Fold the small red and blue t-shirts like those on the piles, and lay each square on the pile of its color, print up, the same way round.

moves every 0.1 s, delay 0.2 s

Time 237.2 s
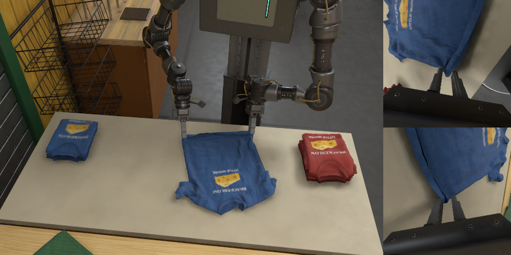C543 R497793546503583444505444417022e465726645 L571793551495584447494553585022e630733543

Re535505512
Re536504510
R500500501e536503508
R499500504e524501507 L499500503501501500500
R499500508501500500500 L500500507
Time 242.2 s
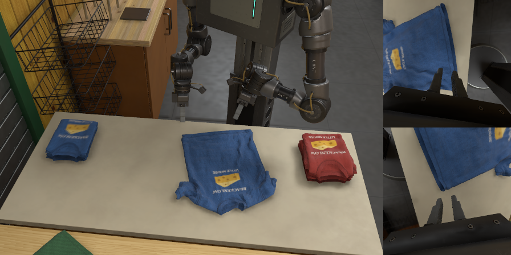C543 R496776555499594467505467406022e515737644 L553776559467591475527535590022e621731523

R504500495500498500500 L502500500500499500500
R502500497 L502500499500499500500
R502500497 L502500499500499500500
hold
R501499499500499500500 L501500500500499500500
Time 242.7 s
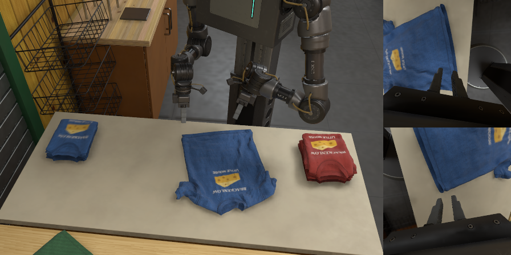C543 R497776553499595467506467406022e514738643 L553776559467591475526534590022e620731522

L500500500
hold
R500500500
hold
hold
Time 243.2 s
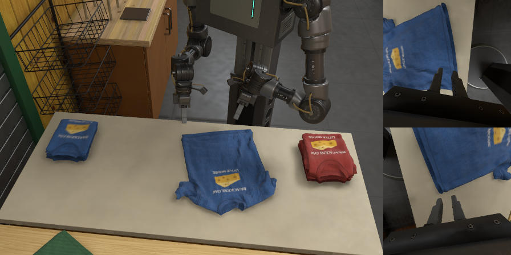C543 R497776553499595467507467406022e515737643 L553776559467591474525535590022e620731523

R501500500501503499503 L498498494500502499500
R502500500501506498506 L496495488500504497505
R503500499502509498500 L495493482499506495500
R503500499502512497504 L493491477499508494505
R504501499502514496500 L490490471499510494500
R505501499503516496505 L489491467499511493504
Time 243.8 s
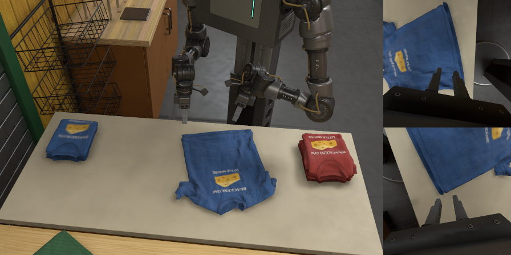C543 R498776552499595470494470405032e512738642 L551774552471593477535533588032e629731527

R505500499503516496500 L489491465498512493500
R505501499503516496504 L489492464498512493505
R505501499503516496500 L489494464498511493500
R505501499503516495504 L489496464498511493504
R505501499503516495500 L488496463498511492500
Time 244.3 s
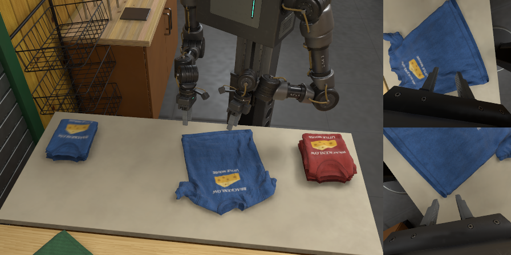C543 R501777552497597476464476410041e507738640 L546770533480596481557528577041e632735548

R506501499503516496505 L488497463498511492505
R506502499504516496500 L488498462498512492500
R506502499504516496500 L487499462498512493500
R506501499502516496500 L487500463500512494500
R506502500501517497500 L487501463502512495500
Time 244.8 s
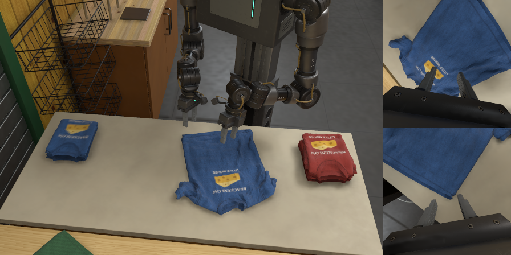C543 R504778551499598482437486424050e508738637 L539769513489598482576520562050e614738551

R506503500502517497500 L487503463503513496500
R506503499502517497500 L486505463503513497500
R506503498501516497500 L486507462503513497500
R506503499502516497500 L487509461503513497500
R507504499502516497500 L487510461503513497500
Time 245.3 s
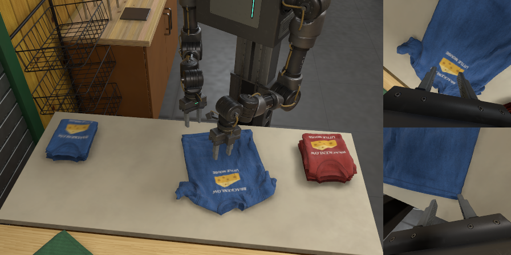C543 R507779551500599485415492447050e505739635 L532771493493599490589510543050e594737546

R507504499502517498500 L486512461502513497500
R507505500501517498500 L486513460502513497500
R506505499501516497500 L486514461503512497500
R506504499501514497500 L488513466503510497500
R506503499501512498500 L491511471502509498500
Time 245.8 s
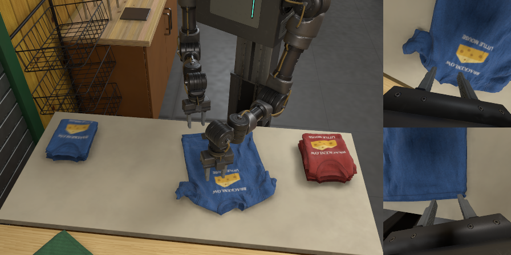C543 R511781551500599488403497476050e504739634 L525778472498600497598503521050e579730529

R504502500501508499500 L494508479501507499500
R502502501501505499500 L496505487500504499500
L498502494
hold
hold
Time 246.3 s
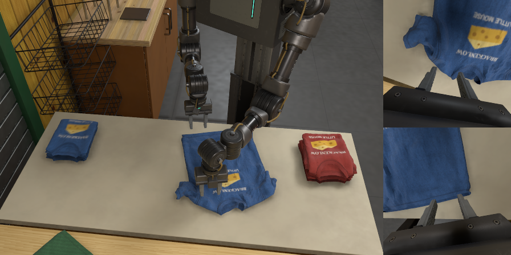C543 R512783550501599490401500489050e504739633 L522782462500600500599500511050e574724518

R500503500 L500504501
R500507500501500500500 L500508500
R500512500503500500500 L501513500
R500515500503500501500 L500516499
R500518500503500501500 L501519499
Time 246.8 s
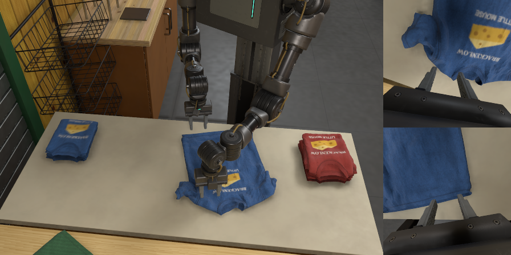C543 R512786551501600492401500489050e504739632 L522786462500600500599500511050e575724518

R500520501504500501500 L501519499500500501500
R500518500504500500500 L500518500
R500515501503500500500 L500515500
R500511500502500500500 L501511499
R500508500 L501507499
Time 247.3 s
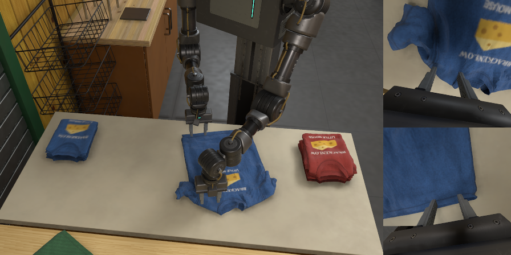C543 R512795551500600498401500489050e503738629 L522795462500600500599500511050e575723516

L500503500
hold
hold
hold
L500501501
R500502500 L500502500
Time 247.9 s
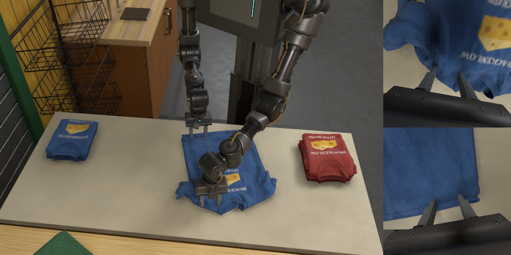C543 R512797551500600499401500489050e503738628 L522797462500600500599500511050e575723515

R500503500 L500503500
R500503500 L500503500
R500502500 L500503501
R500503500 L500503500
L500504500
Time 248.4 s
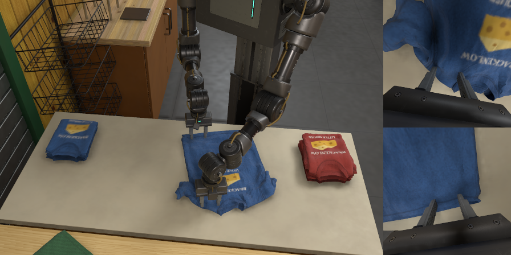C543 R512798551500600499401500489050e503738628 L522798462500600500599500511050e575722515

hold
L500503500
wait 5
R500502500501500500493 L500503500500500500493
hold
R500503500
hold
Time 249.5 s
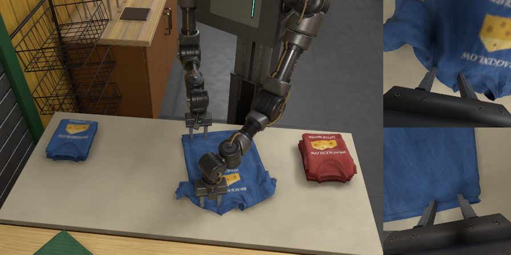C543 R512798551500600500401500489046e503738628 L522799462500600500599500511044e574722514

R500503501500500500495 L500504501501500501495
hold
L500503500500500500500
hold
R499502500500500500494 L500503500500500500494
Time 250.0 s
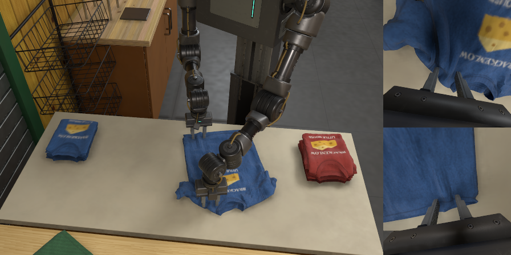C543 R513798551500600499401500489038e503738628 L522799462499600500599501511039e574722514

hold
R500503500
hold
R500503500501500500494 L500503501500500500494
hold
L500504500
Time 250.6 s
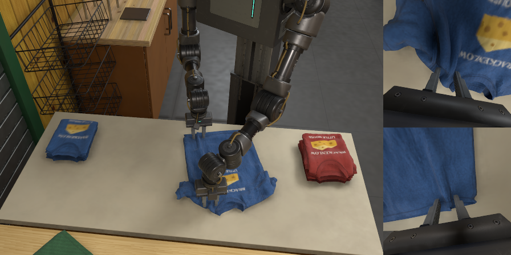C543 R513798551500600499401500489027e503738628 L522799462500600500599500511028e574722514

hold
R499503500500500500494 L500503500500500500494
hold
hold
hold
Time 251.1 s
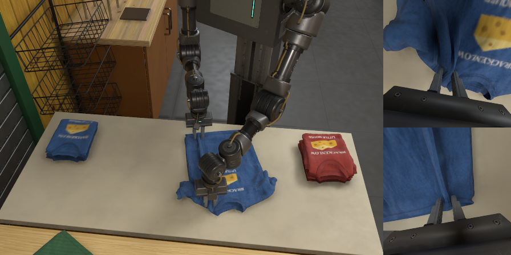C543 R513798551500600500401500489021e503738628 L522799462500600500599500511022e574722514

R499502500500500500495 L500504501501501500494
hold
R500503500 L500503500500500500500
hold
R500503501500500500494 L500503500500500500494
hold
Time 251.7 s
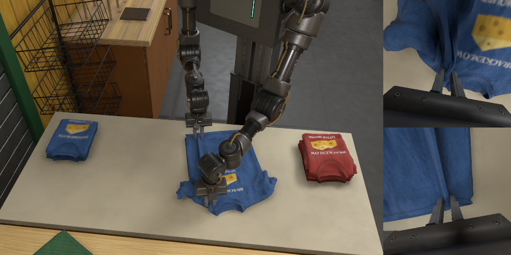C543 R513798551500600499401500489016e503738628 L522799462500600500599500511016e574722514

R499503500 L500504500
hold
R499503500501500500496 L500503501500500500497
L500503500500500500497
R500503500500500500503
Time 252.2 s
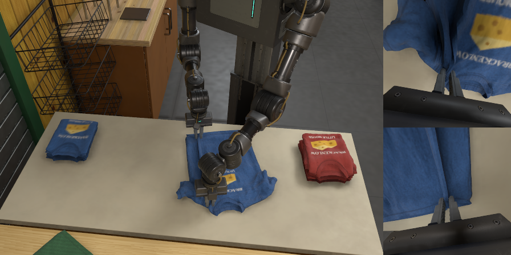C543 R513798551500600499401500489005e503738628 L522799462500600500599500511007e574722514

hold
R499503501500500500495 L500504501
hold
hold
hold
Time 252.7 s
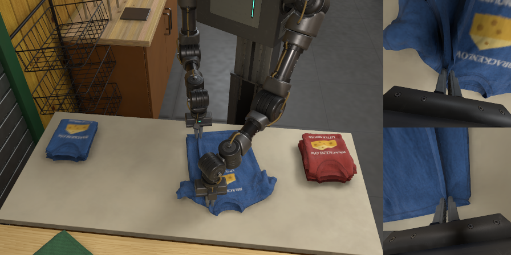C543 R513798551500600499401500489004e503738628 L522799462500600500599500511007e574722514

L501503500
R500503500
hold
L500504501
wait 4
L501503500
hold
hold
L500504501
hold
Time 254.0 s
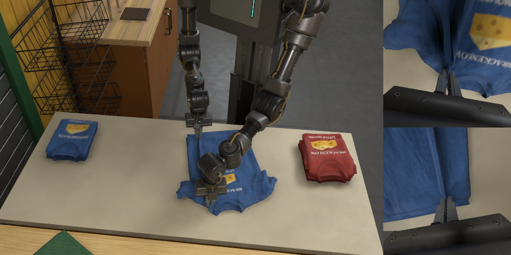C543 R513798551500600499401500489003e503738628 L522799462500600500599500511006e574722514

hold
hold
hold
L501503500
hold
hold
L500504501
hold
hold
hold
hold
L501503500
hold
hold
L500504501
hold
hold
hold
hold
L501503500
hold
hold
L500504501
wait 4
L501503500
hold
hold
L500504501
hold
hold
hold
L501503500
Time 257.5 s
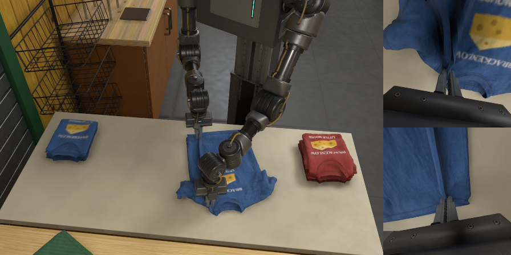C543 R513798551500600499401500489003e503738628 L522799462500600500599500511006e574722514

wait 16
L500501499
hold
L500501500500500500495
hold
hold
hold
L500501500500500500509
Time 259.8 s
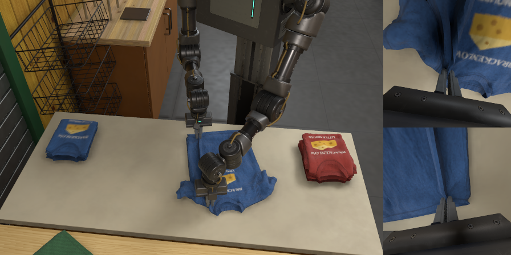C543 R513798551500600499401500489003e503738628 L522798461500600500599500511004e575722514

hold
hold
hold
L500501499500500500494
L500501499500500500494
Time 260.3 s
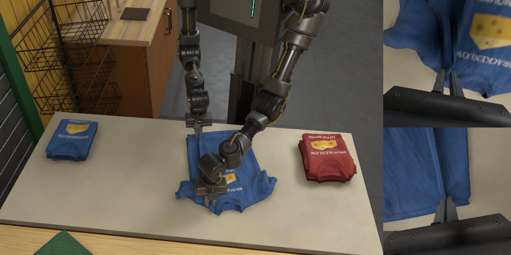C543 R513798551500600499401500489003e503738628 L522798462500600500599500511013e575722514

L500501499500500500494
hold
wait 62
R500498500499500500500 L501498500
R501494500497499500500 L502494500500500501500
R502488500494499501500 L502488500500500502500
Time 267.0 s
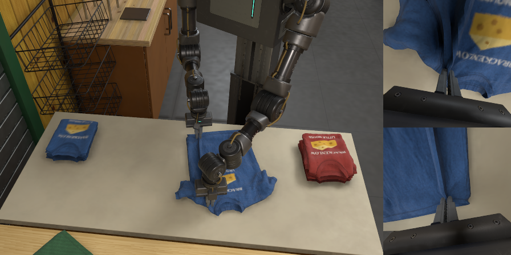C543 R513798551500600499401500489003e503738628 L522798461500600500599500511005e575722514

R503482500492500501500 L503482500500500502500
R504478499490500501500 L503478500499500502500
R503477499490499501500 L504477499499500502500
R503479499491499500500 L504479499500500502500
R503483499492500500500 L504483499500500502500
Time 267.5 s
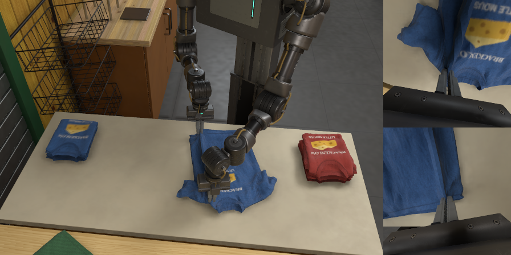C543 R514788550498599484401496488003e497739635 L524789461496600499599504511005e577726519

R502487499494500501500 L503488499
R501492500496499501500 L501491499
R501496500
hold
hold
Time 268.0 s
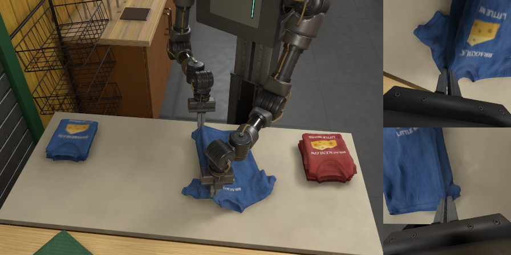C543 R515782550497597474401494488003e490738637 L525782461494600499599506511005e577726521

hold
R500500500
L500499500
hold
hold
hold
